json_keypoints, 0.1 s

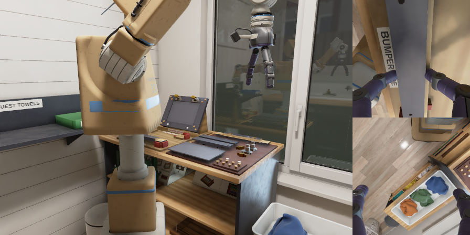R 404 -243 1281, 0 0 -100, 0 100 0, 126, tips 0 -74 146, 0 74 147. L 6 544 917, 11 -12 -99, 70 71 -1, 38, tips 0 27 146, 0 -27 146. Base. Camera 118 -907 1310, 7 98 -19, 100 -7 0
{"right": {"points": [403.9, -243.3, 1401.0, 403.6, -316.4, 1281.1, 403.7, -170.3, 1281.0], "thumb": [0.0, -74.4, 146.1], "index": [0.0, 73.7, 146.7]}, "left": {"points": [-7.3, 558.9, 1035.5, 26.4, 565.0, 916.9, -14.2, 524.0, 917.3], "thumb": [0.0, 27.4, 145.8], "index": [0.0, -26.9, 146.0]}, "base": [0.0, 0.0, 0.000]}

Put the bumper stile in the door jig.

{"right": {"points": [404.1, -243.5, 1401.0, 403.6, -316.5, 1280.9, 403.7, -170.4, 1281.1], "index": [0.0, 73.6, 146.8]}, "left": {"points": [-6.3, 559.8, 1030.0, 22.1, 560.6, 911.5, -8.1, 530.3, 911.8], "thumb": [0.0, 15.4, 142.8], "index": [0.0, -10.9, 142.0]}, "base": [-0.1, 0.1, 0.000]}
